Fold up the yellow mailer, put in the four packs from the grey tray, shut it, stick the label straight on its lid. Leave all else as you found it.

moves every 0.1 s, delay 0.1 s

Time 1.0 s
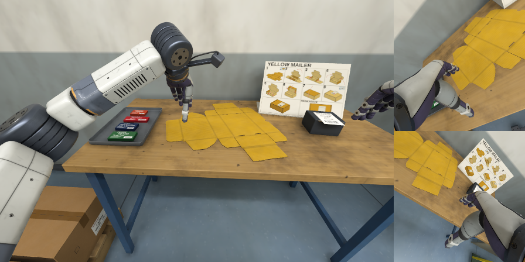C531 R602538329500600500505500600096t515488623i521606624m504606625r487607622l472604602e632512231 L493549375500600500496500400096t515512623i521394624m504394625r487393622l472396602e423537319 E503531

hold
R500499500 L500499500
R500495500e500495500 L500495500e500495500
R500489500e500488500 L500488500e500488500
R500482500e500482500 L500482500e500482500
R500478500e500478500 L500478499e500478500
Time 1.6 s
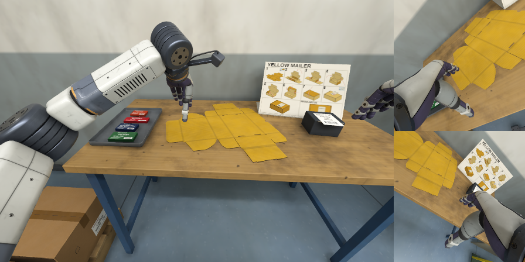C531 R602538329500600500505500600096t515488623i521606624m504606625r487607622l472604602e632511231 L493549375500600500496500400096t515512623i521394624m504394625r487393622l472396602e423537319 E503531

R500473500e499475500 L500474500e501475500
R500472500e499474500 L500471500e501474500
R500473500e499475500 L500473500e501475500
R500476500e500476500 L500475500e500476500
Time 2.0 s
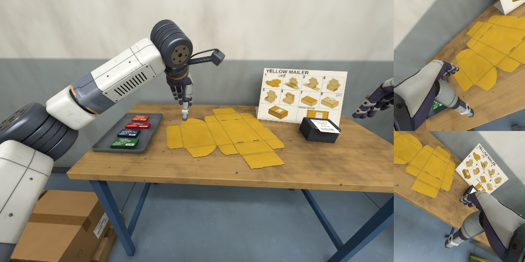C531 R602537329500600500505500600096t515488623i521606624m504606625r487607622l472604602e632511231 L493548375500600500496500400096t515512623i521394624m504394625r487393622l472396602e424537319 E503531

R500476500e500476500 L500477500e500476500
R500477500e500477500 L500477500e500477500
R500478500e500478500 L500478500e500478500
R500478500e500478500 L500478500e500478500
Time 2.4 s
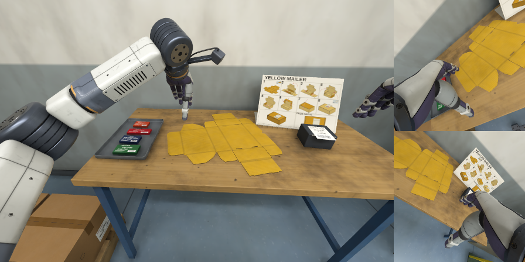C531 R602536329500600500505500600096t515488623i521606624m504606625r487607622l472604602e632511231 L493547375500600500496500400096t515512623i521394624m504394625r487393622l472396602e424536319 E503531

R500478500e500478500 L500478500e500478500
R500477500e500478500 L500478500e500477500
R500479500e500479500 L500479500e500478500
R500478500e500478500 L500478500e500478500
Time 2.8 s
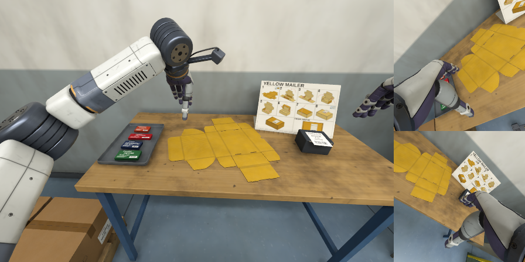C531 R602536329500600500505500600096t515488623i521606624m504606625r487607622l472604602e632511231 L493547375500600500495500400096t515512623i521394624m504394625r487393622l472396602e424536319 E503531

R500479500e500478500 L500478500e500479500
R500478500e500478500 L500478500e500478500
R500480500e501479500 L500480500e500479500
R500477500e500477500 L500478500e500477500
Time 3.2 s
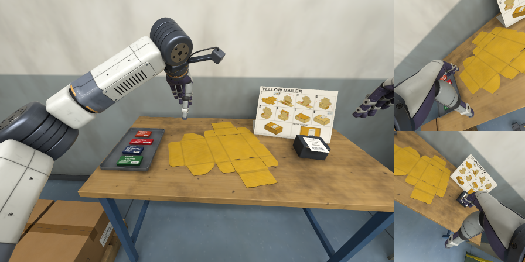C531 R602536329500600500505500600096t515488623i521606624m504606625r487607622l472604602e632510231 L493547375500600500496500400096t515512623i521394624m504394625r487393622l472396602e424536319 E503531

R500478500e500478500 L500478500e500478500
R500478500e500478500 L500478500e500478500
R500482500e501480500 L500481500e499480500
R500486500e502483500 L500486500e498483500
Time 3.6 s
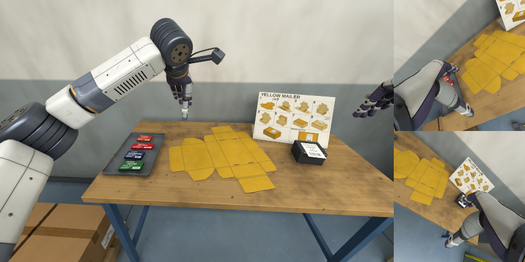C531 R602536329500600500505500600096t515488623i521606624m504606625r487607622l472604602e632511231 L493547375500600500496500400096t515512623i521394624m504394625r487393622l472396602e424536319 E503531

R500492500e502490500 L500493500
hold
hold
hold
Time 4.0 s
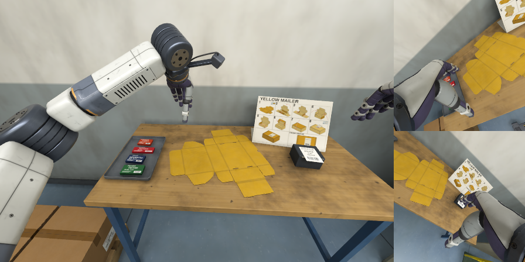C531 R602538329500600500505500600096t515488623i521606624m504606625r487607622l472604602e632512231 L493550375500600500496500400096t515512623i521394624m504394625r487393622l472396602e423538319 E503531

hold
L500499500
B501500499
B509500491
B524500478
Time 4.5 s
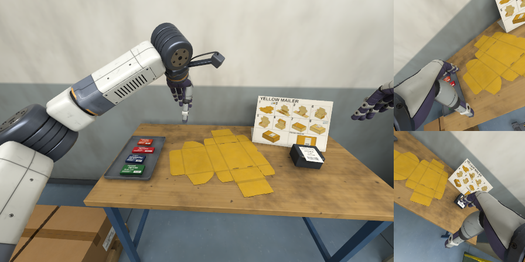C531 R602538329500600500505500600096t515488623i521606624m504606625r487607622l472604602e632512231 L493549375500600500496500400096t515512623i521394624m504394625r487393622l472396602e423537319 E503531

B540500463
B551501453
B555503449
B550505454
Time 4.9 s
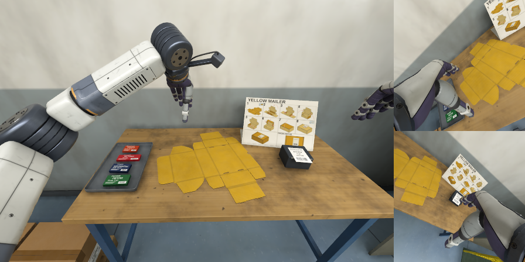C531 R602538329500600500505500600096t515488623i521606624m504606625r487607622l472604602e633512231 L493549375500600500496500400096t515512623i521394624m504394625r487393622l472396602e424537320 E503531

B538505465
B520503480
hold
hold
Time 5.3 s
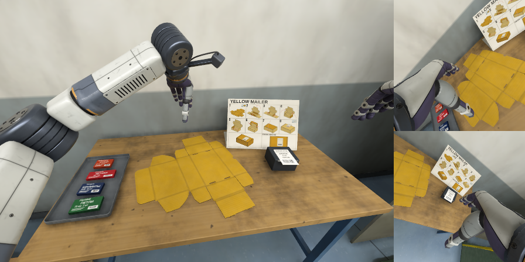C531 R602538329500600500505500600096t515488623i521606624m504606625r487607622l472604602e632512229 L493550375500600499496499400096t515512623i521394624m504394625r487393622l472396602e424537318 E503531

hold
hold
hold
hold
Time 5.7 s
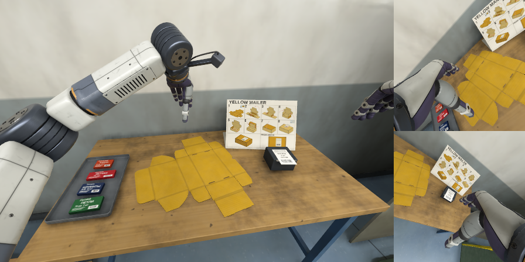C531 R602538329500600500505500600096t515488623i521606624m504606625r487607622l472604602e632512231 L493549375500600500496500400096t515512623i521394624m504394625r487393622l472396602e423537320 E503531

hold
hold
E499503
E495520
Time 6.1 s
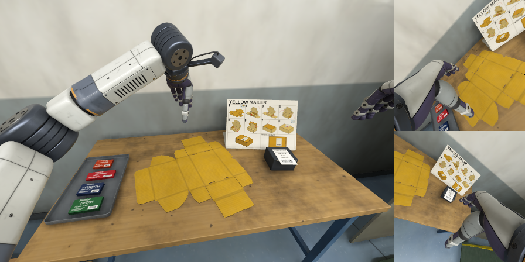C531 R602538329500600500505500600096t515488623i521606624m504606625r487607622l472604602e632512231 L493549375500600500496500400096t515512623i521394624m504394625r487393622l472396602e423537319 E503531

E488545
E483566
E482567
E487547
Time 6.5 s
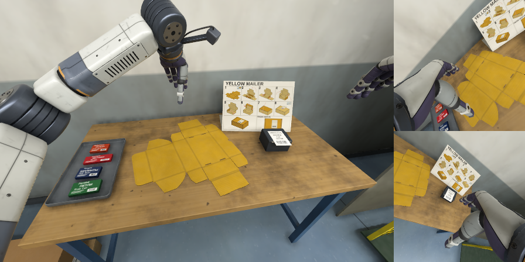C539 R598536334500600500501500600096t515488623i521606624m504606625r487607622l472604602e632509237 L488547377500600500499500400096t515512623i521394624m504394625r487393622l472396602e420535318 E501539

hold
hold
hold
hold
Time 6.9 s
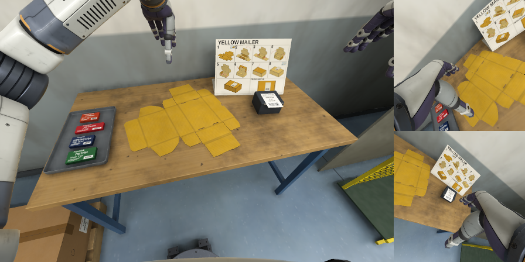C548 R594533341500600500497500600096t515488623i521606624m504606625r487607622l472604602e632507245 L481544379500600500503500400096t515512623i521394624m504394625r487393622l472396602e417532317 E498549

hold
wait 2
L499502503500501499500
L497506510501502498500
L494513520501503495500e497518502
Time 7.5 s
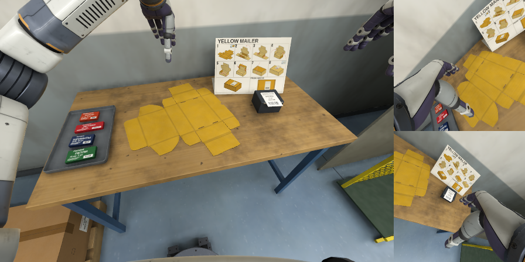C548 R594533341500600500497500600096t515488623i521606624m504606625r487607622l472604602e632507246 L481545379501600500503500400096t515512623i521394624m504394625r487393622l472396602e416532317 E498549

L489521530502504493500e495531502
L482529538504505492500e492539501
Re500499500 L474538545506505493500e491544499
L465546548507504493500e490548496
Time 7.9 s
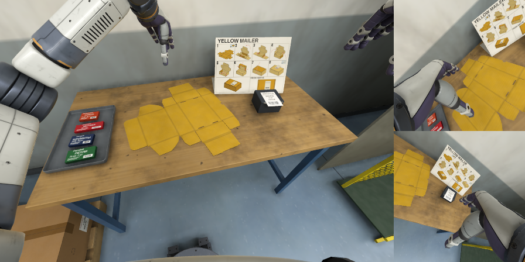C548 R594533341500600500497500600096t515488623i521606624m504606625r487607622l472604602e632507245 L476553392510599503497504400096t515512623i521394624m504394625r487393622l472396602e415542318 E498549

L455557548508502495500e489553492
L444566545509501497500e487556487
L438572539509499501500e488554483
L433576531509498504500e489552480
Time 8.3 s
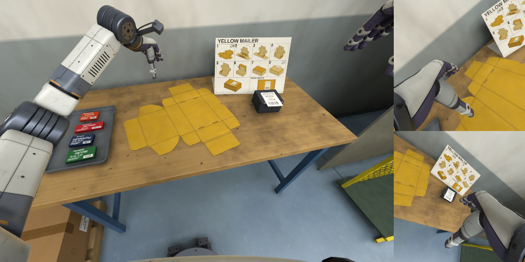C548 R594533341500600500497500600096t515488623i521606624m504606625r487607622l472604602e632506245 L458576410516598513494514401096t515512623i521394624m504394625r487393622l472396602e411562315 E498549

L434574520508497506500e490546479
L437570511506497507500e491540479
L445560504504497508500e493532481
L457549500503498507500e494524484
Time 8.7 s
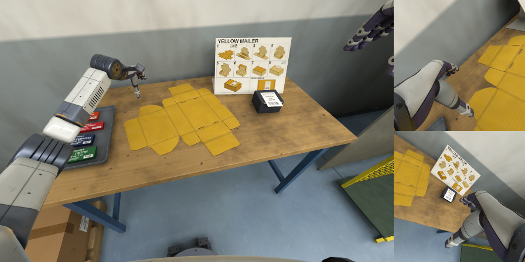C548 R594533341500600500497500600096t515488623i521606624m504606625r487607622l472604602e632507245 L433604418507597522496522403096t515512623i521394624m504394625r487393622l472396602e407580307 E498549

L471532498502498505500e496516488
L485516499501499503500
hold
L499501500
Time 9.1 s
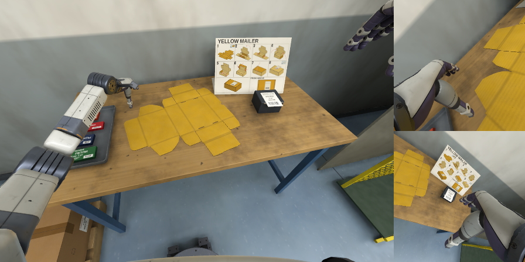C548 R594533341500600500497500600096t515488623i521606624m504606625r487607622l472604602e632507245 L422616418501597524496524403096t515512623i521394624m504394625r487393622l472396602e405587303 E498549

hold
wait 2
R500501500500501501500
R499501501500502503500
R498503502500503507500
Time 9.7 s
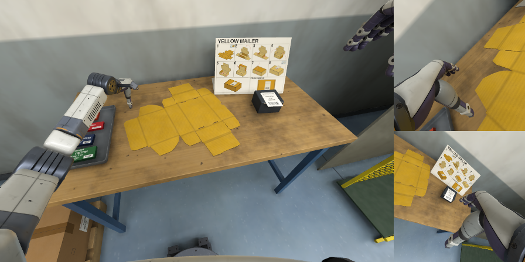C548 R594533341500600500497500600096t515488623i521606624m504606625r487607622l472604602e632507245 L422616418501597524496524403096t515512623i521394624m504394625r487393622l472396602e405587303 E498549

R497504503500505511500
R497505504500508515500e504508497
R496505505500511518500e504508496
R495505506500512522500e506512496
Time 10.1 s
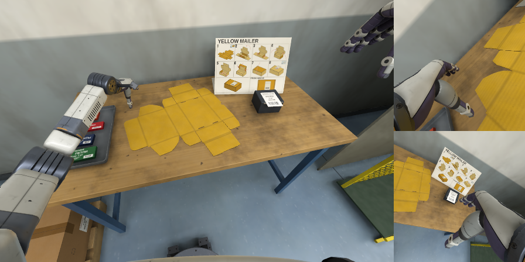C548 R592535342486599500504500600096t515488623i521606624m504606625r487607622l472604602e633509245 L422616418501597524496524403096t515512623i521394624m504394625r487393622l472396602e405587303 E498549

R494506507499514526500e508516498
R494506509497516530500e508518498
R494505511496518534500e508520498
R494504513495519537500e508521499
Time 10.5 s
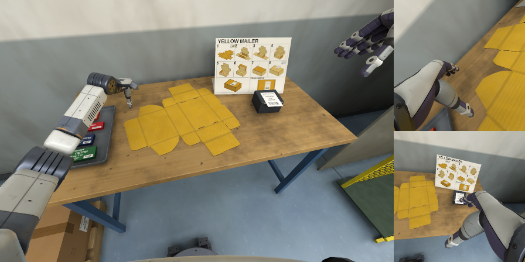C548 R589536345454589505522506597096t515488623i521606624m504606625r487607622l472604602e636515244 L422616418501597524496524403096t515512623i521394624m504394625r487393622l472396602e405587303 E498549

R495502515493520540500e509524499
R496501517491521543500e509526501
R498501519489522547500e508528502
R501502521486523549500
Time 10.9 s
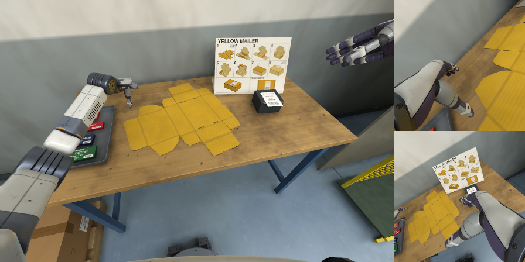C548 R585536351417554516537532587096t515488623i521606624m504606625r487607622l472604602e639524244 L422616418501597524496524403096t515512623i521394624m504394625r487393622l472396602e405587303 E498549

R504503522484522551500
R506505524481522553500
R508508526479521556500e504532509
R510513528476520558500e504535510
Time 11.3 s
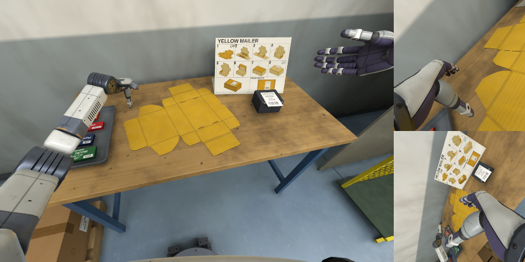C548 R586535360408496538524571566096t515488623i521606624m504606625r487607622l472604602e642535246 L422616418501597524496524403096t515512623i521394624m504394625r487393622l472396602e405587303 E498549

R510518528475518558500
R510524529473516559500
R508532529471515560500e499532515
R504538528470513559500e497530516
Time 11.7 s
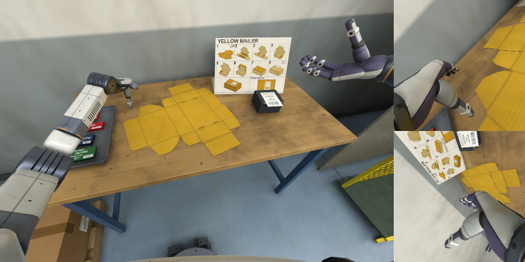C548 R591539373445453568470588537096t515488623i521606624m504606625r487607622l472604602e642548250 L422616418501597524496524403096t515512623i521394624m504394625r487393622l472396602e405587303 E498549

R499542527469512558500
R493548525468511557500
R487551522468510556500
R481554519467509555500
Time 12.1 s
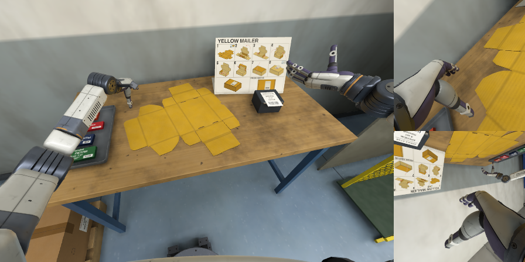C548 R593556385495463593415551516096t515488623i521606624m504606625r487607622l472604602e640560258 L422616418501597524496524403096t515512623i521394624m504394625r487393622l472396602e405587303 E498549

R476554517468509554500
R471553515468511553500
R466552514468512551500e485522527
R461550513468514550500e482519531
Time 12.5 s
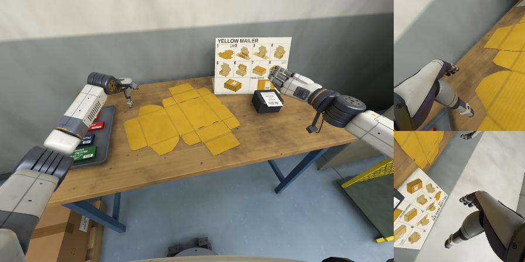C548 R585579392518514597403486520096t515488623i521606624m504606625r487607622l472604602e636570267 L422616418501597524496524403096t515512623i521394624m504394625r487393622l472396602e405587303 E498549

R460546512469517547500e480518532 L500500500
R462539510471518540500
R468530509474518531500
R473522506477515523500
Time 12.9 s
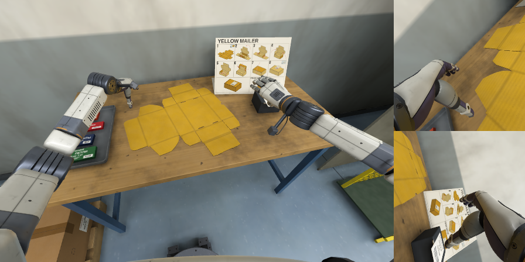C548 R570600396513563577434447554096t515488623i521606624m504606625r487607622l472604602e628577280 L422616418501597524496524403096t515512623i521394624m504394625r487393622l472396602e405587303 E498549

R473520502478513518500
R474517498479510515500
R473516495480508512500e481508519
R475514492482507510500
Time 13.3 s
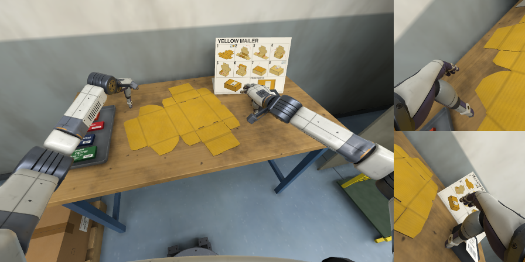C548 R559609396504586552461454580096t515488623i521606624m504606625r487607622l472604602e620581289 L422616418501597524496524403096t515512623i521394624m504394625r487393622l472396602e405587303 E498549

R476512491484505508500
R480508492487504506500
R483506493489502504500
R487505494492501503500
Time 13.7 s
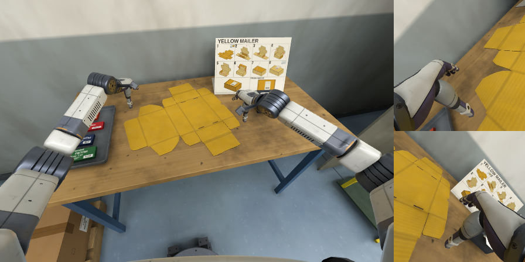C548 R549614392496595531472469591096t515488623i521606624m504606625r487607622l472604602e614584295 L422616418501597524496524403096t515512623i521394624m504394625r487393622l472396602e405587303 E498549

R492503496495501502500
hold
R499500499
hold
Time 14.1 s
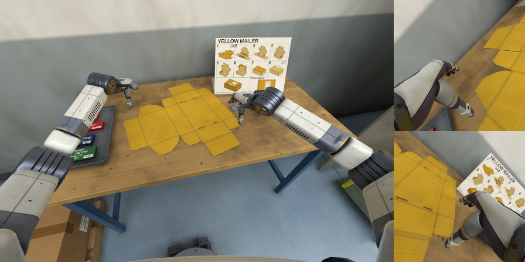C548 R545616390494597523475476594096t515488623i521606624m504606625r487607622l472604602e612584297 L422616418501597524496524403096t515512623i521394624m504394625r487393622l472396602e405587303 E498549

hold
R500501500t500501500i500499500m500499500r500499500l500499500 L500501500t500499500i500501500m500501500r500501500l500501500
R500506500t500512501i500488501m500488500r500488500l500491505 L500506500t500489501i500512501m500512500r500512500l500509505
R500511500t500511501i500487501 L500511499i500513501
R500515500t500515501i500486501m500488500r500489500 L500515499t500485501i500514501m500512500r500512500
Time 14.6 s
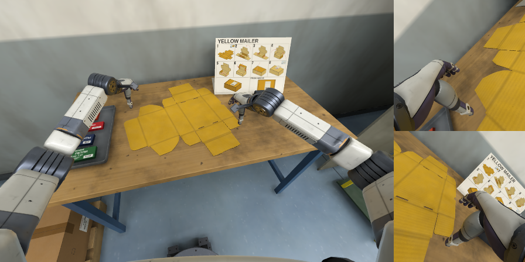C548 R545617390494597524475476594090t515494624i521598625m504600625r488600622l472600605e612584297 L422617418501597524496524403090t515506624i521402625m504400625r488400622l472400605e405588303 E498549

R500515500t500512500i500489500m500488500r500488500l501490504 L500515500501500500500t500487500i500511500m500512500r500512500l501510504
R500515500t500505500i500498500m500499500r500493500l501494502 L500515500t500494501i500502500m500502500r500507500l501506502
R500515500t501517500i500492500m500495500r500493500l500493502 L500515500t500483500i500509500m500505500r500507500l500507502
R500515500t500503500i500499500m500499500l500497500 L500515500t500496500i500502500m500501500l500503500
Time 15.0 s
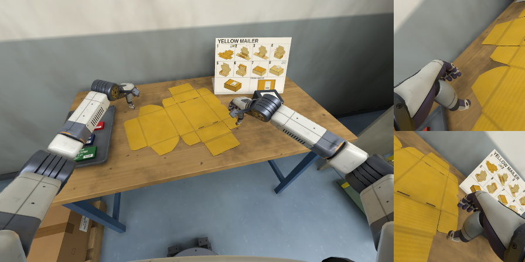C548 R545623390494597524475476594067t515507624i521588626m504590625r488588622l473589609e611587296 L422623418501597524496524403066t515493625i521412626m504411625r488412622l473411609e406590302 E498549

R500515500t500516499i500491500m500493500 L501515500t501482498i500510500m500507500
R500515500t499495500i500501500m500496500 L501515500t500505500i500499500m500504500
R500515500i500501500 L500514500
R500511500 L500511500t499510500
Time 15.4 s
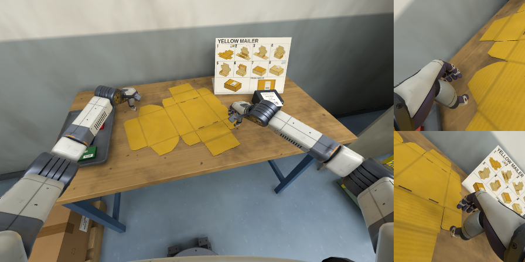C548 R545629390494597524475476594053t515516625i521582626m504585625r488585622l473583611e611589295 L422629418501597524496524403051t516483625i521419626m504416625r488415622l473417611e407592301 E498549

R500507500 L500508500
R500505500 L500505500
R500505500 L500504500
R500505500 L500504500
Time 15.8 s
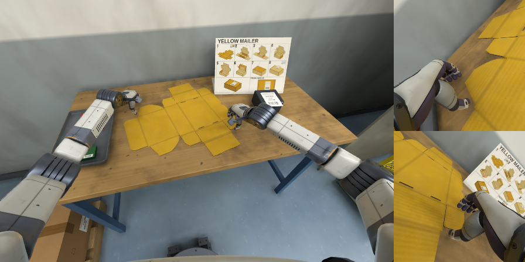C548 R545632390494597524475476594060t515509625i521584626m504584625r488585622l473583611e610591294 L422632418501597524496524403059t515490624i521416626m504416625r488415622l473417611e408593301 E498549

R500505500 L500505500
R500505499 L500505500
R500505500 L500505500
R500505500 L500505500
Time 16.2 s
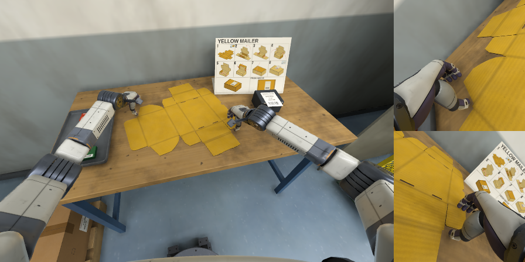C548 R545634390494597523475476594060t515509625i521584626m504584625r488585622l473583611e610592294 L422634418501597524496524403059t515491624i521416626m504416625r488415622l473417611e409593301 E498549

R500505500 L500505500
hold
hold
Rt501499500 L500503501
